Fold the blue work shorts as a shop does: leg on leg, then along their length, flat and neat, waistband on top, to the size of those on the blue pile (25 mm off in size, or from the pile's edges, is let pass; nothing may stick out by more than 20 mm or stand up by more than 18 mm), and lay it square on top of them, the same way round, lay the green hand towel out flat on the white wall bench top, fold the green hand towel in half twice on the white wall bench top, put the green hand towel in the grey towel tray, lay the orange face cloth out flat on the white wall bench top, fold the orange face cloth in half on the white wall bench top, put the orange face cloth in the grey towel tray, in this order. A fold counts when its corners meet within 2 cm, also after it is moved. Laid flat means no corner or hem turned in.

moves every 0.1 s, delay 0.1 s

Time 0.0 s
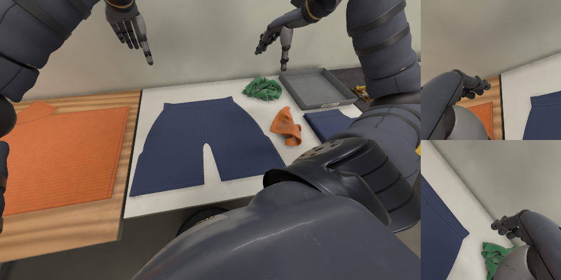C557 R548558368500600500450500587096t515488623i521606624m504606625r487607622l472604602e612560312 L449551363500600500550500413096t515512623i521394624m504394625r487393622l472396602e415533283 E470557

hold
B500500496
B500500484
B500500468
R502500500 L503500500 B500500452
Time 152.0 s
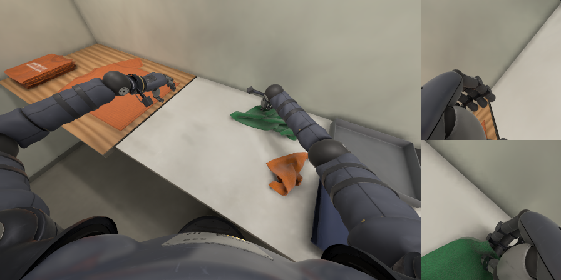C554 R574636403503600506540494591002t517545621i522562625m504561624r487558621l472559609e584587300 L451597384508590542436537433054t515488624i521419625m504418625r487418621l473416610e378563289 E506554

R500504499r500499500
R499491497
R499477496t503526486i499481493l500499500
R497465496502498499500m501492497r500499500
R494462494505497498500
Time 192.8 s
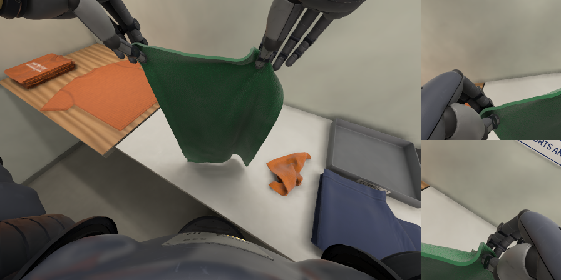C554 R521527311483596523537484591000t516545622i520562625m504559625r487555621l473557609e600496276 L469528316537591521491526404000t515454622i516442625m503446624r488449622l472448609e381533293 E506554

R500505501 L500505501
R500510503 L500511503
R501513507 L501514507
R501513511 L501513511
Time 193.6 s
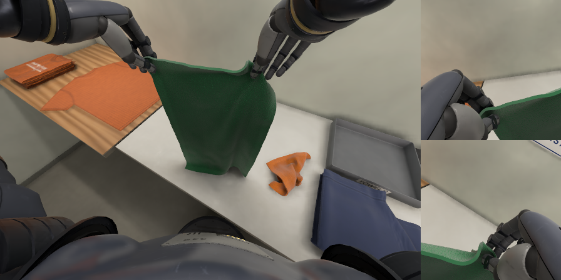C554 R521537318484596523537484591000t516545622i520562625m504559625r487555621l473557609e601501281 L470537324536591521491526404000t515454622i516442625m503446624r488449622l472448609e379541292 E506554

R502520524502500499500 L502520524502500500500
R502521526502500499500e501511509 L503521526503500500500
R503523528502500499500 L503523528503500499500
R503525529503500499500 L503525529503500499500
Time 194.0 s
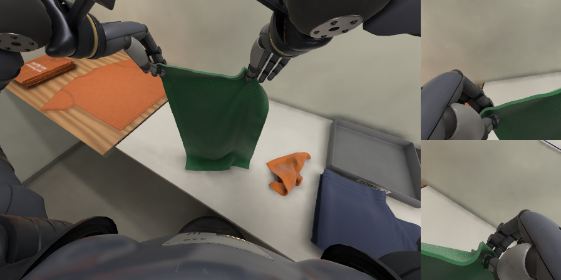C554 R522545329485595526537481591000t516545622i520562625m504559625r487555621l473557609e601507286 L471546335537590524491530405000t515454622i516442625m503446624r488449622l472448609e379548292 E506554

R503526530 L502526530
R503526531502500500500 L503526530502500500500
R504527531503500499500 L503526531503500500500e503513502
R504527531503500499500 L504527531503499500500e503512503
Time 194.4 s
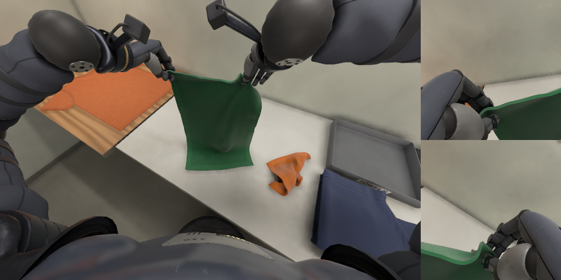C554 R524557342486595529536478590000t516545622i520562625m504559625r487555621l473557609e601515291 L472557348537589527491532406000t515454622i516442625m503446624r488449622l472448609e379555293 E506554

R503527531503500499500 L503527531503499500500
R503527531e496515510 L503528532503500499500
R503528531502500500500e495515510 L503528532
R503528532503500500500e494518511 L503528532503500500500
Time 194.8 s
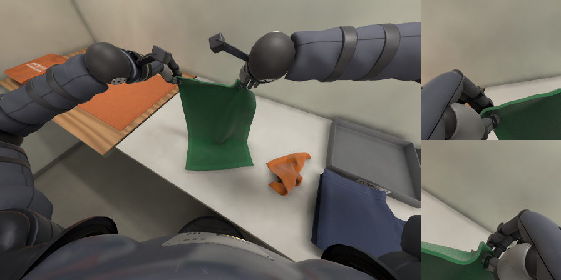C554 R525569356487594532536474590000t516545622i520563625m504559625r487555621l473557609e599522296 L474569362537588530491536407000t515454622i516442625m503446624r488449622l472448609e382561295 E506554

R503528532503500499500e494519511 L503528531503500500500
R503528531503500499500e492518511 L503529531503500499500
R503529531e491518511 L503529531
R503529531502500500500e491521511 L503529531503499500500
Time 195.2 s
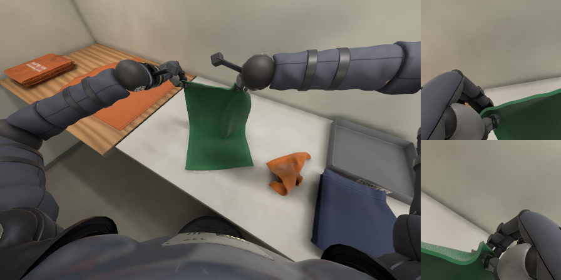C554 R526581370488593535535471589000t516545622i520563625m504559625r487555621l473557609e596530300 L475582376538586533491539408000t515454622i516442625m503446624r488449622l472448609e386567298 E506554

R503530531503500499500e489521511 L503529531503499500500
R503530531503500499500e489521510 L504530531503500500500
R503529530503501499500e487520510 L503530531
R503529530e485520510 L503530530502500499500
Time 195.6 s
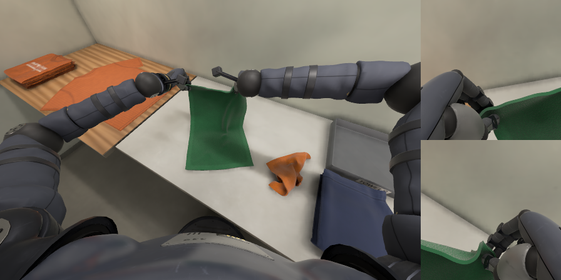C554 R528594384490592538535468588000t516546622i520563625m504559625r487555621l473557609e591539305 L477595389538585536491542410000t515454622i516442625m503446624r488449622l472448609e393574302 E506554

R503529530502500500500e487521508 L503528530503499499500
R503528530503500500500e485522508 L503528529503499500500
R503528529503500499500e484521507 L503528529503500500500
R503528528503500499500 L503528528503500500500
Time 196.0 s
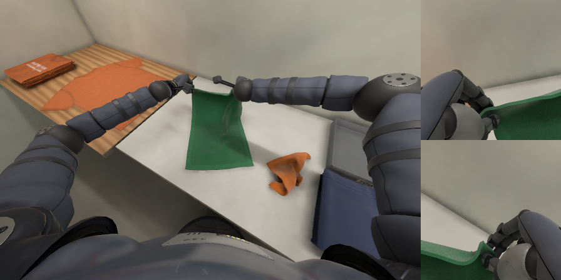C554 R529607397491591541535464587000t516546621i520563625m504559625r487555621l473557609e584548309 L478607403538584539492545411000t515455622i516442625m503446624r488449622l472448609e401580306 E506554

R502528527 L502528527
R502527526 L502527526
R503525525 L502525525
R503523523e476519504 L503523523
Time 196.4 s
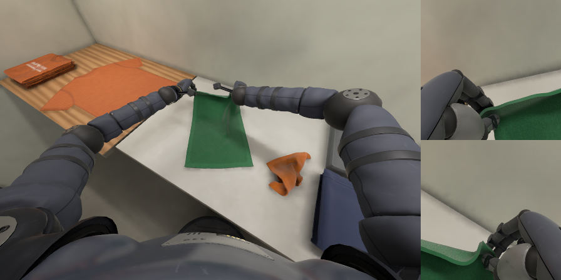C554 R530619409491590542534463586000t516546621i520563625m504559625r487555621l473557609e576558311 L479619414538583541492547412000t515455622i516442625m503446624r488449622l472448609e412583310 E506554

R502521521e474516503 L502522521
R501519519 L502520519
R501516516 L501516516
R502513514 L501513514
